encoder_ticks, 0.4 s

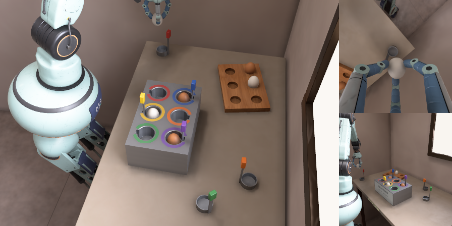R joints -52 18 114 -9 44 -42, 257 342 180, 0 -1 -100, -18 98 -1, 36, tips 0 -24 147, 24 14 146, -22 13 146. Torso joints 279. Base. Camera 446 -960 1088, -7 66 -75, 99 10 -1
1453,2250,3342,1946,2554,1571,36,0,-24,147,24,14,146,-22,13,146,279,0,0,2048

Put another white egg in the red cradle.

1451,2257,3346,1950,2544,1572,21,0,-16,144,14,7,142,-14,9,143,279,0,0,2048
